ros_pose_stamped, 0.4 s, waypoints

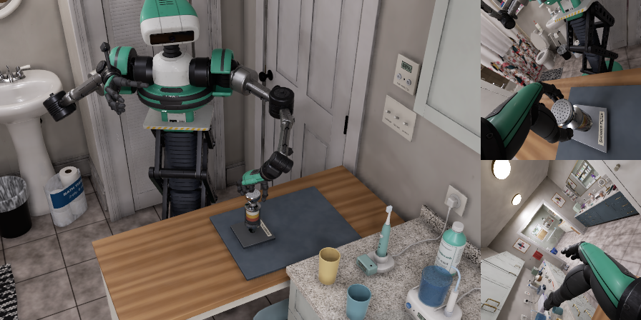R 527 -21 626, 43 90 0, 90 -43 -3, 96, tips 15 -12 123, 21 106 124, 4 106 125, -13 107 122, -28 104 102. L 476 352 203, -3 -2 -100, 42 91 -3, 65, tips 14 -7 124, 24 -87 126, 6 -87 125, -10 -41 59, -22 -40 53. Base. Camera 1957 416 1390, -82 -6 -57, -7 100 -1
right_pose: {position: {x: 0.5265, y: -0.0211, z: 0.6256}, orientation: {x: -0.603, y: -0.368, z: -0.592, w: 0.388}}
right_gripper: {position: 0.0960}
right_thumb: {thumb_x: 0.0149, thumb_y: -0.0120, thumb_z: 0.1231}
right_index: {index_x: 0.0211, index_y: 0.1056, index_z: 0.1242}
right_middle: {middle_x: 0.0039, middle_y: 0.1063, middle_z: 0.1253}
right_ring: {ring_x: -0.0125, ring_y: 0.1067, ring_z: 0.1216}
right_little: {little_x: -0.0281, little_y: 0.1044, little_z: 0.1022}
left_pose: {position: {x: 0.4760, y: 0.3521, z: 0.2035}, orientation: {x: -0.217, y: -0.976, z: 0.012, w: 0.014}}
left_gripper: {position: 0.0646}
left_thumb: {thumb_x: 0.0138, thumb_y: -0.0074, thumb_z: 0.1242}
left_index: {index_x: 0.0237, index_y: -0.0872, index_z: 0.1256}
left_middle: {middle_x: 0.0055, middle_y: -0.0868, middle_z: 0.1250}
left_ring: {ring_x: -0.0099, ring_y: -0.0409, ring_z: 0.0586}
left_little: {little_x: -0.0218, little_y: -0.0404, little_z: 0.0526}
base: {forward: 0.0000, left: 0.0000, turn_left: 0.000}

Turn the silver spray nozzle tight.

right_pose: {position: {x: 0.5262, y: -0.0218, z: 0.6253}, orientation: {x: -0.603, y: -0.368, z: -0.592, w: 0.388}}
left_pose: {position: {x: 0.4735, y: 0.3502, z: 0.2040}, orientation: {x: 0.211, y: -0.977, z: 0.009, w: 0.017}}
left_gripper: {position: 0.0660}
left_thumb: {thumb_x: 0.0141, thumb_y: -0.0055, thumb_z: 0.1241}
left_middle: {middle_x: 0.0064, middle_y: -0.0869, middle_z: 0.1250}
left_ring: {ring_x: -0.0100, ring_y: -0.0401, ring_z: 0.0641}
left_little: {little_x: -0.0212, little_y: -0.0393, little_z: 0.0578}
base: {forward: 0.0000, left: -0.0002, turn_left: 0.000}
